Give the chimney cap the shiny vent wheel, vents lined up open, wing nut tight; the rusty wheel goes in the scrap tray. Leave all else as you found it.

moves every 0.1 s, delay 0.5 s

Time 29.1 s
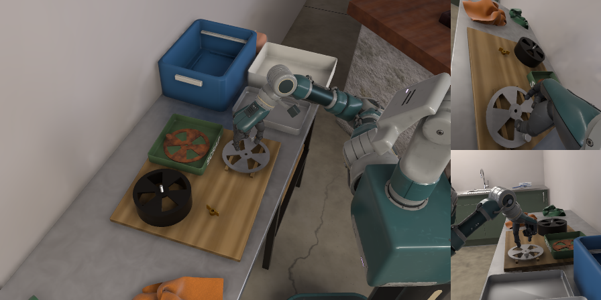C548 R515726460498600499410498457032t515515624i515580626m506543574r490540566l478540559e608717479

R499509502
hold
hold
hold
Rt500506500i500495500
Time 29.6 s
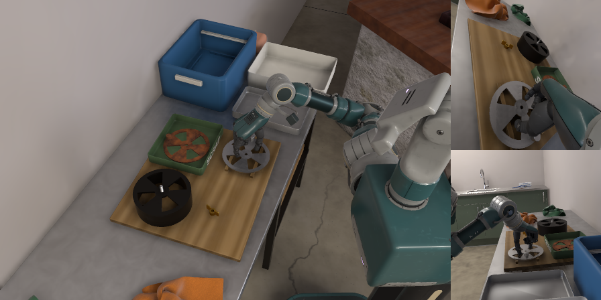C548 R515736461498600499410498457032t515515624i515580626m506543574r490540566l478540559e612720476

hold
Rt500506500i500495500
Rt500504500i500494500
Rt499504500i499494500
Rt499504500i499499499
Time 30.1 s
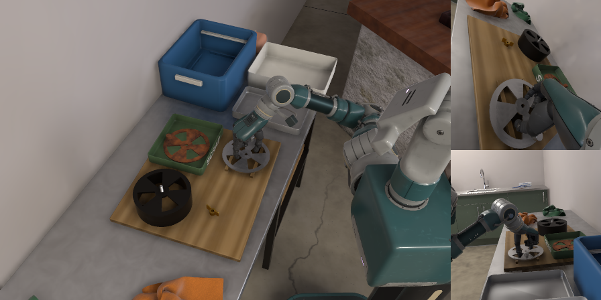C548 R515737461498600499410498456031t515516625i515579626m506543574r490540566l478540559e612720476

Rt499505500
Rt499505500
Rt499502499i500498500
Rt500508498i501489499m500500499r500500499
Rt501516495i502481496m500500497r500500497l501500498
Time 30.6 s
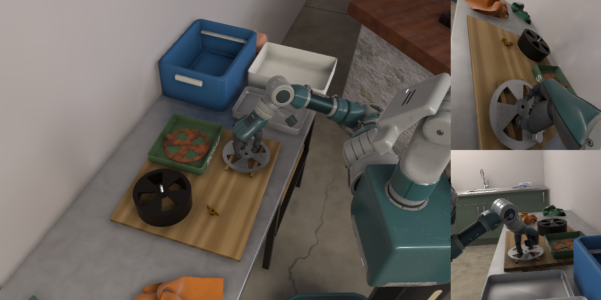C548 R515737461498600499410498457022t516522625i515575626m506543574r490540566l478540559e612720476

Rt501518495i502480495m500500497
Rt501511498i502488498m500500497r500500497l501501497
Rt500509498i501491498m500500497r500500497
Rm500500497l500500498
Rm500500497r500500497l500500498
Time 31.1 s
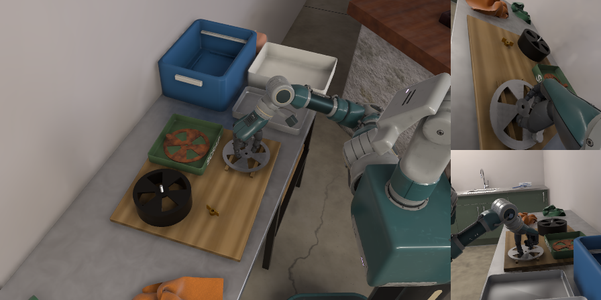C548 R515737461498600499410498457019t516525624i515574625m506543572r490540564l478540559e612720476

Ri501491499m500500497l500500498
Rm500500497r500501497l500501498
R500498499
R500497499t500509498m500501498l500501498
R500495499r500501499
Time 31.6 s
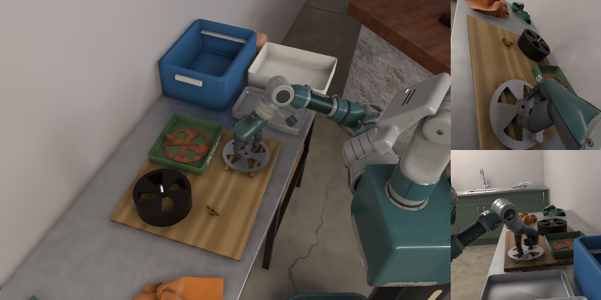C548 R515737461498600499410498457019t515525624i515574625m506543567r490540560l479540555e612720476

R501492499t501510498i502489498
R500482499t501512497i502487497m500501499r500501499
R498473497t501514497i502485497r500501499
R491465492t501517495i502483496
R482466485t501519495i502481496r499501499e476475520
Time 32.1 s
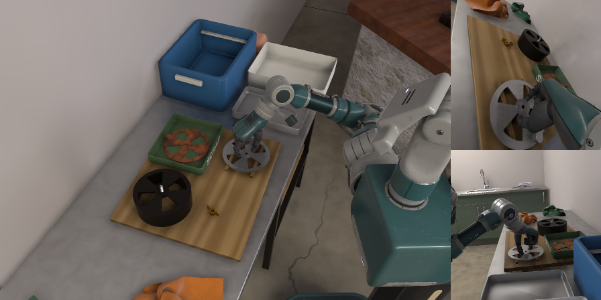C548 R515736461498600499410498457019t515525624i515574625m506544564r490541557l478542552e611720476

R470472478t502521494i502479495
R462480471
R457484468t502522493i502478494
R457486466
R457487466500501501500
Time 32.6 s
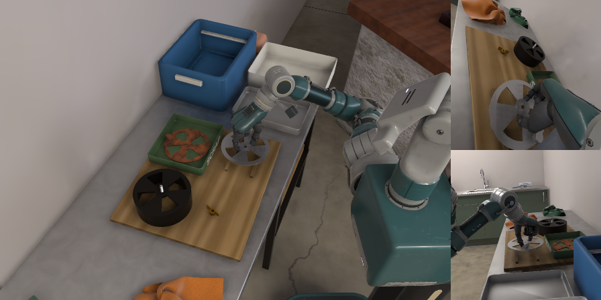C548 R511724459498600499410497457019t515525624i515573625m506545563r490542556l478542551e605714481

R457489466
R457493467
R457496466
R457499466e451448484
R457500466
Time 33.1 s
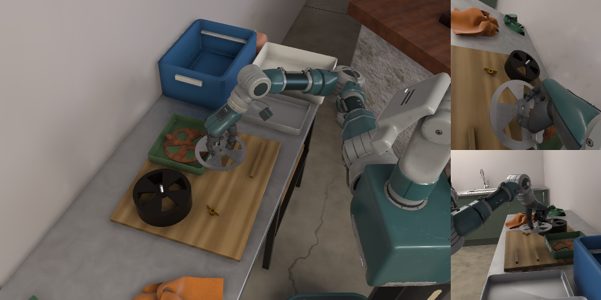C548 R491716444499600499410499457019t516525624i514573625m506545563r489543556l478542551e584689491

R459502468
R462501470
R471501476
R480500484
R490499492
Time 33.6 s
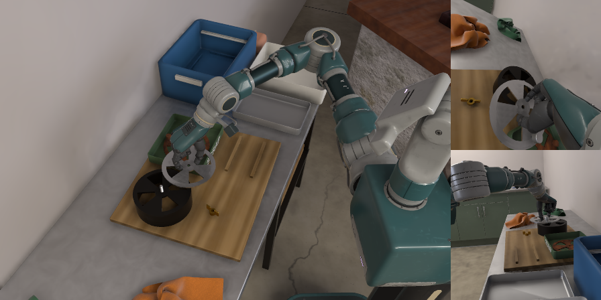C548 R469715427499600499410499457019t516525624i514573625m506545563r489543556l478542551e559659485

R497498497500501501500
R500498499
hold
hold
R501501499500499500500t501522494i504478494
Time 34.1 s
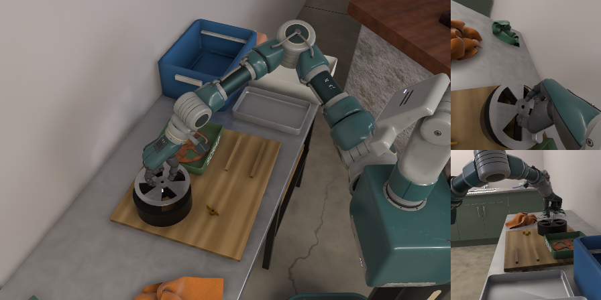C548 R456716417499600499410498457019t516525624i514573625m506545563r489543556l478542551e544651476

R501503500500497500500
R501505500
R501506499
R502508498
R502510498
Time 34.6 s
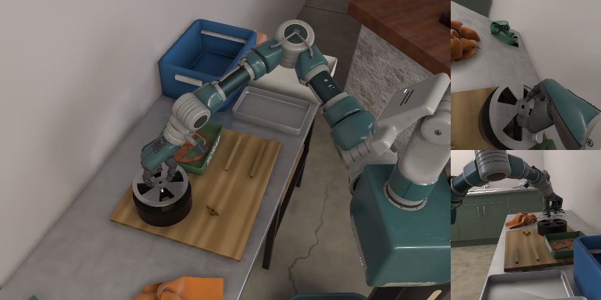C548 R455717417498600499410498457019t516525624i514573625m506545563r489543556l478542551e543650476

R502510498
R501509499
R501507499e497498497
R501506499t501517496i502483496e498496497
Rt500506499i500494499e498496497
